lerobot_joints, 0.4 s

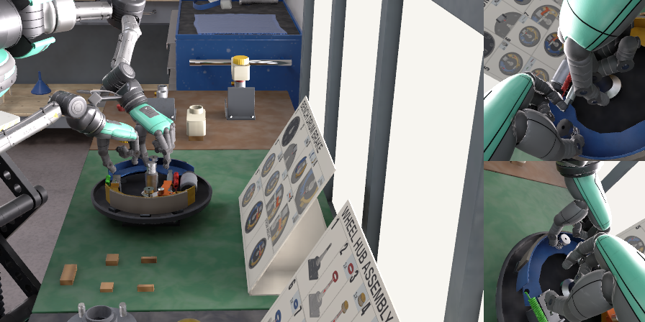R joints 54 28 -65 113 53 -60 6, 407 89 115, 5 14 -99, 38 91 15, 21, tips 22 26 124, 15 81 126, 6 43 74, -10 40 66, -22 39 60. L joints 93 71 -112 133 27 -53 76, 443 178 96, 13 -2 -99, -97 18 -14, 25, tips 20 -20 124, 15 -77 125, 6 -44 74, -10 -40 66, -21 -39 60. Torso joints 273. Base. Camera 1338 -1214 800, -40 83 -39, 90 44 2
{"right_j1.pos": 54.1, "right_j2.pos": 28.3, "right_j3.pos": -65.1, "right_j4.pos": 113.2, "right_j5.pos": 53.2, "right_j6.pos": -59.7, "right_j7.pos": 5.6, "right_grip.pos": 22, "right_thumb_x.pos": 21.7, "right_thumb_y.pos": 25.6, "right_thumb_z.pos": 123.7, "right_index_x.pos": 15.2, "right_index_y.pos": 80.8, "right_index_z.pos": 125.7, "right_middle_x.pos": 6.4, "right_middle_y.pos": 43.2, "right_middle_z.pos": 73.8, "right_ring_x.pos": -10.0, "right_ring_y.pos": 40.3, "right_ring_z.pos": 66.2, "right_little_x.pos": -21.6, "right_little_y.pos": 39.2, "right_little_z.pos": 59.7, "left_j1.pos": 93.4, "left_j2.pos": 71.0, "left_j3.pos": -111.9, "left_j4.pos": 133.1, "left_j5.pos": 27.1, "left_j6.pos": -53.3, "left_j7.pos": 75.9, "left_grip.pos": 26, "left_thumb_x.pos": 19.6, "left_thumb_y.pos": -20.1, "left_thumb_z.pos": 124.2, "left_index_x.pos": 15.0, "left_index_y.pos": -76.6, "left_index_z.pos": 125.4, "left_middle_x.pos": 6.4, "left_middle_y.pos": -43.7, "left_middle_z.pos": 74.2, "left_ring_x.pos": -10.2, "left_ring_y.pos": -40.2, "left_ring_z.pos": 65.8, "left_little_x.pos": -21.1, "left_little_y.pos": -39.0, "left_little_z.pos": 59.5, "t1.pos": 273.0, "forward.pos": 0.0, "left.pos": 0.0, "turn_left.pos": 0.0}

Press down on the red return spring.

{"right_j1.pos": 54.9, "right_j2.pos": 35.7, "right_j3.pos": -60.6, "right_j4.pos": 112.8, "right_j5.pos": 63.1, "right_j6.pos": -58.4, "right_j7.pos": -2.8, "right_grip.pos": 35, "right_thumb_x.pos": 15.4, "right_thumb_y.pos": 13.2, "right_thumb_z.pos": 124.7, "right_index_x.pos": 15.2, "right_index_y.pos": 81.0, "right_index_z.pos": 125.7, "right_middle_x.pos": 6.4, "right_middle_y.pos": 43.2, "right_middle_z.pos": 73.9, "right_ring_x.pos": -10.1, "right_ring_y.pos": 40.0, "right_ring_z.pos": 65.8, "right_little_x.pos": -20.9, "right_little_y.pos": 39.0, "right_little_z.pos": 59.2, "left_j1.pos": 92.9, "left_j2.pos": 72.7, "left_j3.pos": -112.6, "left_j4.pos": 133.4, "left_j5.pos": 26.0, "left_j6.pos": -52.0, "left_j7.pos": 75.2, "left_grip.pos": 51, "left_thumb_x.pos": 0.8, "left_thumb_y.pos": 3.5, "left_thumb_z.pos": 121.3, "left_index_x.pos": 15.0, "left_index_y.pos": -76.6, "left_index_z.pos": 125.4, "left_middle_x.pos": 6.3, "left_middle_y.pos": -43.3, "left_middle_z.pos": 73.8, "left_ring_x.pos": -10.3, "left_ring_y.pos": -40.6, "left_ring_z.pos": 65.6, "left_little_x.pos": -21.6, "left_little_y.pos": -38.8, "left_little_z.pos": 59.7, "t1.pos": 273.2, "forward.pos": 0.0, "left.pos": -0.2, "turn_left.pos": 0.0}
